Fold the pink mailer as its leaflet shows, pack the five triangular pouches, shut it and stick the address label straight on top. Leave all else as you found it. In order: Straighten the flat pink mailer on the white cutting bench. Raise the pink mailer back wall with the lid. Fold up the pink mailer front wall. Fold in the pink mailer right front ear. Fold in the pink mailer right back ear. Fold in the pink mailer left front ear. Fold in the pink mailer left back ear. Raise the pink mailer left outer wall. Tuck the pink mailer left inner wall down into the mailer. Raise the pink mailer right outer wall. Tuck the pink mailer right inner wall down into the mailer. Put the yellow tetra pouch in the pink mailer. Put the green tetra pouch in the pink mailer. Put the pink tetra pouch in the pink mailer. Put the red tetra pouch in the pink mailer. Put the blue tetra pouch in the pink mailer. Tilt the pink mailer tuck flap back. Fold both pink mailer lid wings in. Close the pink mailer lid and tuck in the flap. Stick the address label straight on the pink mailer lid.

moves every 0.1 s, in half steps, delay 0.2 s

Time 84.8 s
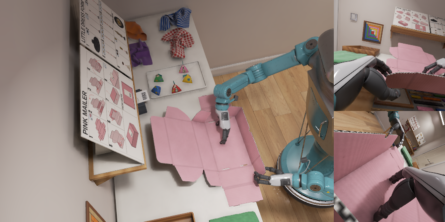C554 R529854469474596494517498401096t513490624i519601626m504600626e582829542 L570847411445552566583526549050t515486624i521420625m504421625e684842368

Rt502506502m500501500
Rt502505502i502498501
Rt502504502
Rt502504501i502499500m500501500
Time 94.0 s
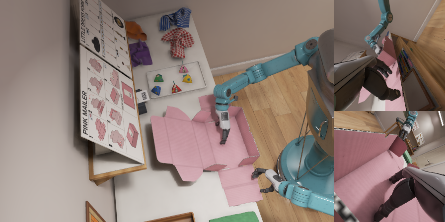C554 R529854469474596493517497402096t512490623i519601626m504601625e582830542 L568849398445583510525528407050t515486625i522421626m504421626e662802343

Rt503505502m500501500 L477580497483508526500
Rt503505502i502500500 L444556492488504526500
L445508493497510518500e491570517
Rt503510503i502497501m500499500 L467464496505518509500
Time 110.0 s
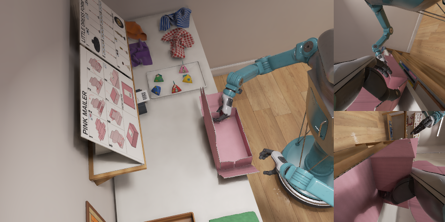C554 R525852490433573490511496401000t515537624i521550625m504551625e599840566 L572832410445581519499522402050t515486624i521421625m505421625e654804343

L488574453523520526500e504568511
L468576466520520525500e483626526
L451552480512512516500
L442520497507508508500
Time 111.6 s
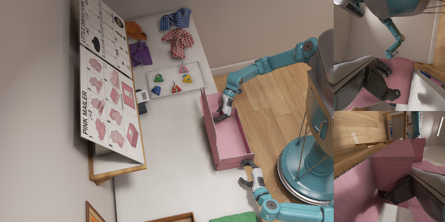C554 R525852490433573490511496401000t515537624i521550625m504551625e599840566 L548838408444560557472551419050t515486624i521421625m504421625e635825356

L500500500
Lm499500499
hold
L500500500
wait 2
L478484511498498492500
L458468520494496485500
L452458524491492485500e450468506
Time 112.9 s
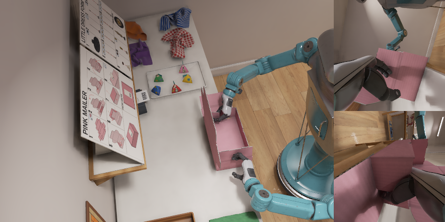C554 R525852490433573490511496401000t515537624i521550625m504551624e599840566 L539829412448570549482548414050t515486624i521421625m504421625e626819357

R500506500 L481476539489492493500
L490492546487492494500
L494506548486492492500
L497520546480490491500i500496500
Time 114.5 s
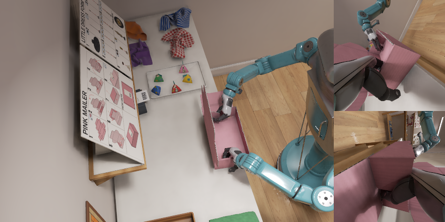C554 R525852490433573490511496401000t516537624i521551625m504550624e599840566 L534848423461592496514501401052t515486624i521418626m505420626e613809362

hold
hold
L498502497497500499500i500502500m500501500
L494508501492498495500t500495500i500501500m501500500
L489516504487498494500i500501500
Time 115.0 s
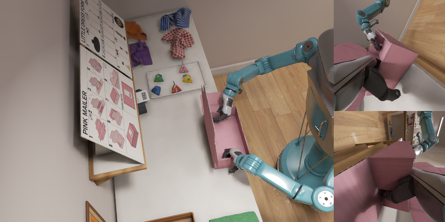C554 R525852490433573490511496401000t516538624i521551625m503550625e599840566 L534848423460592496514501401051t515486624i521419625m504420625e613810362

L484518508483498494500i500501500
L485516506483498494500t500497500i500501500
L490510503t500497500i500501500m499500500
Lt500497500
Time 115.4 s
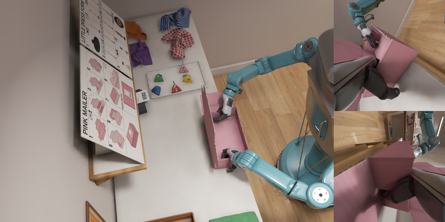C554 R525852490433573490511496401000t516538624i521551625m503550625e599840566 L532851423464592486515491401047t515482624i521418625m505420625e609809366

L496506498502500499500i500499500
L498506497507502500500t500498500
L498504497510504501500t500498500
L498504497511504503500t500498500
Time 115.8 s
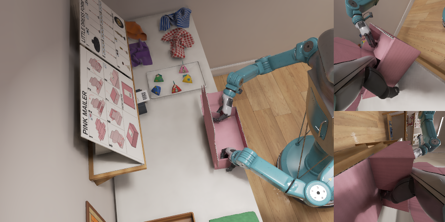C554 R525852490433573490511496401000t516538624i521551625m503551625e599840566 L532851424465593485514490402044t516479624i521419625m504420625e607808367

L499502498511504503500t499498500
L499500498512504500500t499498500
L498500497512504500500t500498500
L498498497511504503500t500498500
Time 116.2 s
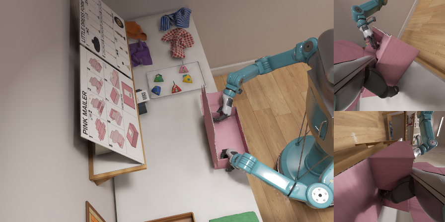C554 R525852490433573490511496401000t516538624i521551625m503551625e599840566 L532852424464593494511498401043t515476624i521418625m504419625e609810366

Rt501511496i499491496 L500498496511504503500t500498500
L501500497512504500500
L499500498512504500500t500498500
L499500498510504501500
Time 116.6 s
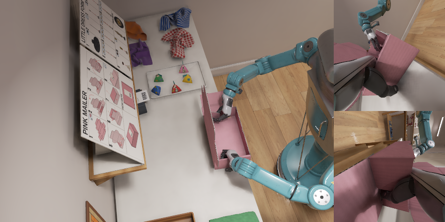C554 R525852490433573490511496401000t516538624i521551625m503551625e599840566 L532851423463593503508507401041t515474624i521417625m504419625e611812365

L499500498511504503500t500498500
L499498498511504503500
L499500498507504500500
L500500500t500499500
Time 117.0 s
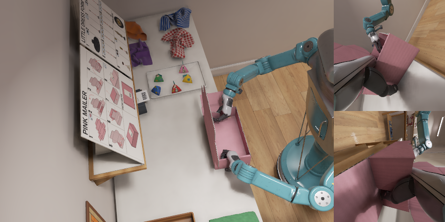C554 R525852490433573490511496401000t515538624i521551625m503550625e599840566 L532851423462592512505515401039t515472624i521417625m504419625e612814365

Lt500499500i500501500
Lt500499500
Lt500499500
Lt500499500
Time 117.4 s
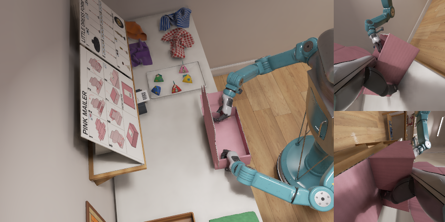C554 R525852490433573490511496401000t515538624i521551625m503550625e599840566 L532851424462592514504517402037t516470624i521417625m504419625e612815365

Lt500503500
L500502500487494498500t500496499i500506500m501503500
L500504504470488497500t501482494i500515499m501507499
L500506507462486495500t503469487i499524496m501512497
L498506508462486495500t504469485i499524495m500512497e472464515
L498506504473490498500t504468484i499524494m500511497
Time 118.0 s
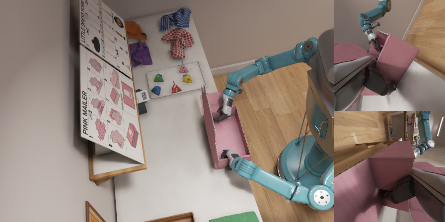C554 R525852490433573490511496401000t515538624i521551625m503550625e599840566 L532851424463593500509503400026t516465622i521423625m504424625e611813365

Lt504467483m500509498
L499506498499500498500t505465482i500521495m500508499
L498504501506502499500t505466482m500506499
L500500504510504501500t504474486i500514496m500507499
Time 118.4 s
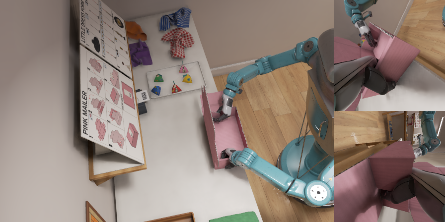C554 R525852490433573490511496401000t515538624i521551625m503550625e599840566 L532851423465592484515489402013t515460622i520433623m504432622e608808367

Ri499490496m501499500 L499500503513506502500t504475486i500518494m500508498
L499500503513506502500t504474486m500509498
L499498503513504502500t504473485i499519493m500509497
L501498502513504502500
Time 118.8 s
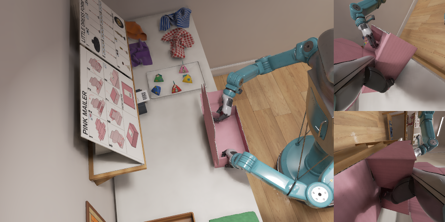C554 R525852490432573490510496401000t516538624i521552625m504550625e599840566 L532852423464593492512496401004t516454620i521435624m504435623e609809366

L498498501513506502500
L498498501513506502500
L500498500514506503500
L500500500514506503500
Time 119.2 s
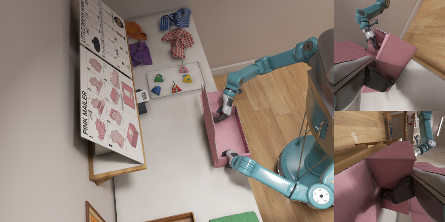C554 R525852491432573490510496401000t516538624i520552625m504550625e599840566 L532851423464593499510503400003t516455621i520437624m504436623e610811366

L499500498515506502500t504471483i500516494
L500498500515506502500
L500498500514506503500
L500498500
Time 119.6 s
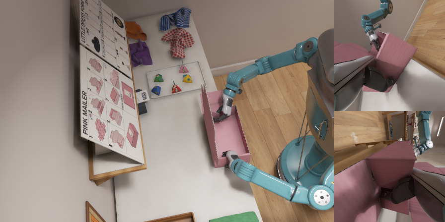C554 R525852491432573490510496401000t516538624i520552625m504550625e599840566 L532851423464593508507511401003t516455621i520437624m504436623e611812365

L500498500507502503500
Lt503471483m500508496
hold
hold
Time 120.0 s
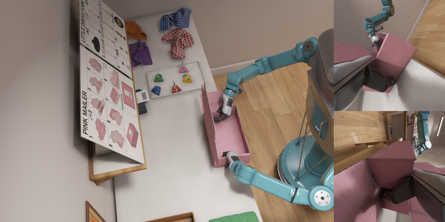C554 R525852491432573490510496401000t516538624i520552625m504550625e599840566 L532851423463592512505515401003t516455622i520437624m504436623e612814365

L500500504488496500500
L500502507471490499500
L499504510464488498500t503473484m501510495
L499506510466488497500
L500506504
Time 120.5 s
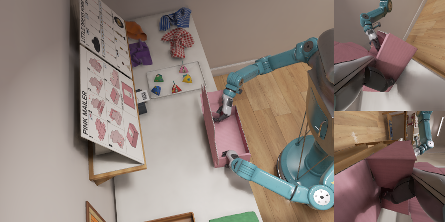C554 R525852490432573490510496401000t516538624i520552625m504550625e599840566 L532851423464593501509505401003t516454621i520436624m504435623e610811366

L500504500500500500500
L499504498508502502500
L499504498510504501500
L499504498510504501500
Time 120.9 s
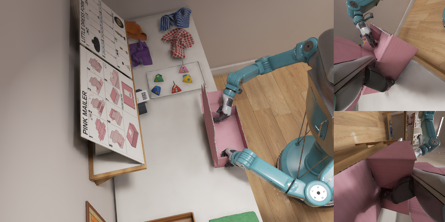C554 R525852491432573490510496401000t516538624i520552625m504550625e599840566 L532851424465593487514491401003t516455622i520437624m504436622e608808367

L501502497512504500500
L501502497512504500500
L499502498512504500500
L500500500511504503500
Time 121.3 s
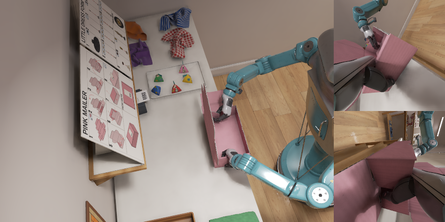C554 R525852491432573490510496401000t516538624i520552625m504550625e599840566 L532851423464593495511499401003t516455622i520437624m504436623e610810366

L499500498511504503500e508504493
Rt500511496m500498499 L499500498513506502500
L499500498514506503500
L502498499514504503500
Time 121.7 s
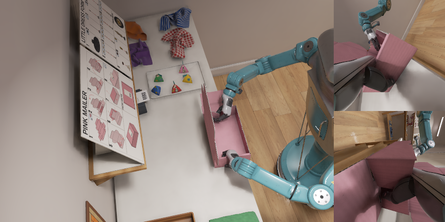C554 R525852491432573490510496401000t516538624i520552625m504550625e599840566 L532851423463593503508507401003t516455622i520437624m504436623e611811365

L502498499513504502500
L500498500508504502500
hold
hold
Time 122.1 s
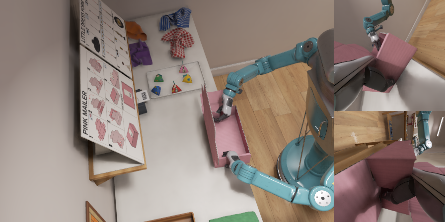C554 R525852490432573490510496401000t515538624i520552625m504550625e599841566 L532851423463592512506515401003t516455622i520437624m504436623e612813365

L499500503488496500500
L500502507473490498500
L501504509463488497500t502471484i500518494m500513494
L500506507466488497500
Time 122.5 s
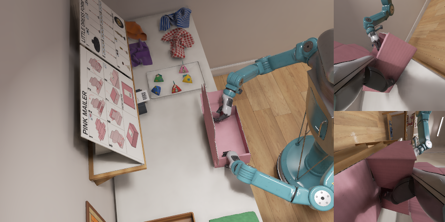C554 R525852490432573490510496401000t515538624i520552625m504550625e599841566 L532851423463593508507511401003t516454621i520436624m504436623e611812365

hold
L499506498500498500500t502469482i500516494m501511495
L498506497508502502500
L498504497510504501500
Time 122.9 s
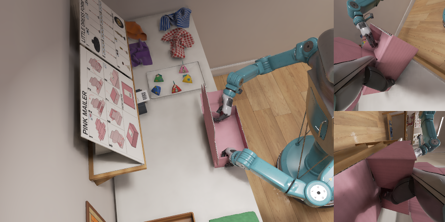C554 R525852491432573490510496401000t515538624i520552625m504550625e599841566 L532851424465593486514490401003t515456623i520437624m504437622e608808367

L499504498510504501500
L499504498512504500500
L501502497512504500500
L501502497512504500500
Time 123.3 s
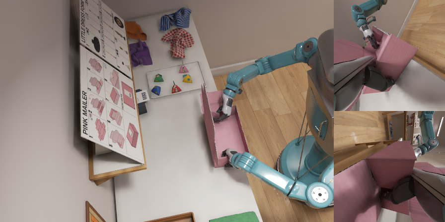C554 R525852490432573490510496401000t515538624i520552625m504550625e599841566 L532851424464593493512497401003t515455622i521437624m505437622e609809366

L499502498511504503500
L499500498511504503500
L499500498513506502500
L499500498513506502500
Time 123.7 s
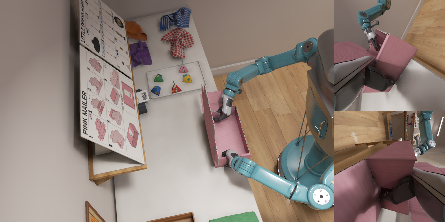C554 R525852491432573490510496401000t515538624i520552625m504550625e599841566 L532851423463593502509505401003t516455622i521437624m505437623e611811365

L500500500513504502500
L500498500511504503500m500513493
L500498500508504502500e503500498
hold
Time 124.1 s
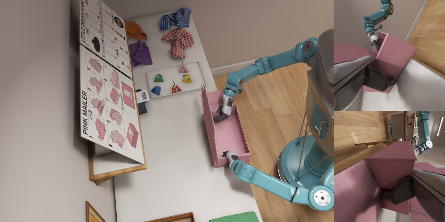C554 R525852491432573490510496401000t515538624i520552625m504550625e599841566 L532851423463592510506513401003t516455622i521437624m505436623e612813365

hold
hold
L503498498512508516500t501476488i500512496m500511495
L505498497520512530500t500483492i500507498m500509495
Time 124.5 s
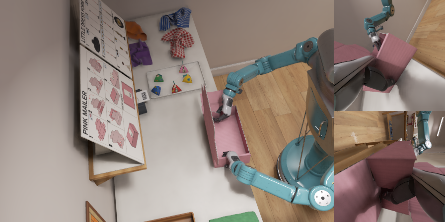C554 R525852491432573490510496401000t515538624i520552625m504550625e599840566 L531851423463592512505515401003t515455622i521437624m505436623e612813365

L507502496521512534500t499486494i500503499m500505497
L505510497516512535500t497486494i500498501m500501499
Rt501510497i500489495 L505518497511512531500t495485494i500497501
L507526496507512524500t493485494m500498501
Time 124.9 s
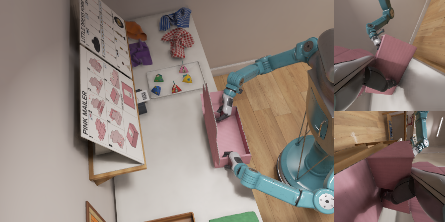C554 R525851490432573489511496401000t515538624i520552625m504550625e599840566 L531849423451585520499523403006t518461624i521439623m504440621e617816363

L508532498505510520500t498484495i500504499m500496503
Ri498491496 L510536497504510519500
L510538497502512520500t497484495i500504499
Lt496485495
